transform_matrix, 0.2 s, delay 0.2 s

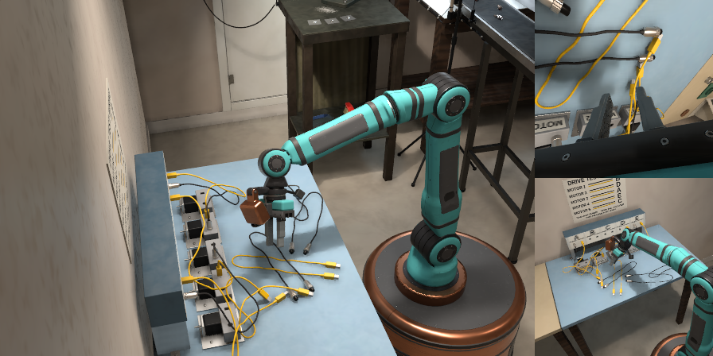R 701 146 113, 19 52 -83, -49 79 38, 32. Base. Camera 1071 1379 1283, -22 -77 -59, -95 31 -4
matrix: -0.852 -0.488 0.192 0.701 -0.334 0.788 0.517 0.146 -0.404 0.376 -0.834 0.113; gripper: 0.032
base: 0.000 0.000 0.000

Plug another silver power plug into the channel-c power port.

matrix: -0.443 -0.892 0.088 0.673 -0.719 0.412 0.559 0.165 -0.535 0.184 -0.824 0.109
